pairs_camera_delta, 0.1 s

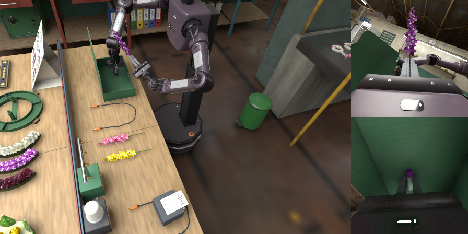R -443 -335 1757, -16 50 85, -93 21 -30, 13. L -263 -356 1410, -63 -77 -2, 77 -63 9, 2. Base. Camera 1187, 9 -64 -76

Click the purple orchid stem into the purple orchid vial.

R: position x=+1 y=-3 z=-4 grip=-13 | L: position x=+0 y=+0 z=+1 rotation rx=-0.1 ry=+0.0 rz=+0.0 grip=-2 | base forward=+0 left=+0 turn_left=+0.0
